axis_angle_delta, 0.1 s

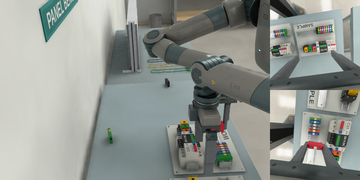R 312 -7 116, 0 -1 -100, 98 -19 0, 55. L 483 277 246, 0 0 -100, 17 98 0, 128. Base. Camera 766 928 834, -13 -87 -47, -98 18 -6

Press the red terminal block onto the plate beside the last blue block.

right position: -0.9 1.4 -4.4; rotation: 0.44 -0.25 0.86 1.0; gripper: 4.5
left position: 0.0 -0.1 0.0
base: 0.0 0.0 0.0
